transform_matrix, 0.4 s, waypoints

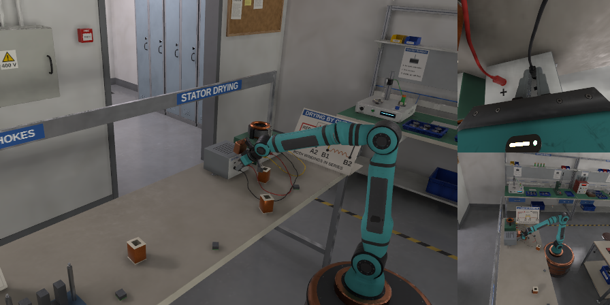R 736 254 65, 63 13 -77, -20 98 1, 12. Base. Camera -642 1427 949, 72 -57 -40, -60 -80 6
matrix: -0.750 -0.203 0.629 0.736 -0.152 0.979 0.135 0.254 -0.644 0.005 -0.765 0.065; gripper: 0.012
base: 0.000 0.000 0.000

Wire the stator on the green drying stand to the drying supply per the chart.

matrix: -0.740 -0.204 0.641 0.749 -0.150 0.979 0.137 0.257 -0.655 0.006 -0.755 0.066; gripper: 0.000
